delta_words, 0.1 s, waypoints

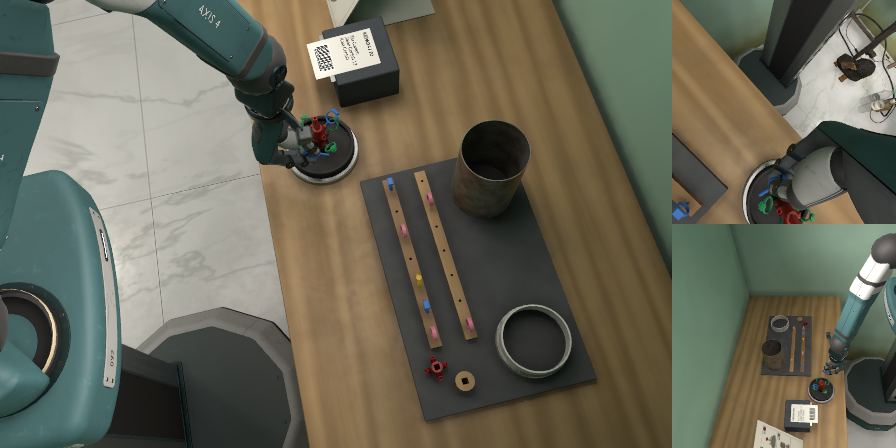R -108 835 440, 59 79 18, -76 61 -21, 0, tips 15 42 123, 23 52 125, 6 53 125. Base. Camera 945, -8 93 36, 100 8 0

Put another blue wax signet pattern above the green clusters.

R left 6 away 4 tipnear 1 ccw 5 tipleft 1t501506498i500495498m500497498 B500500500
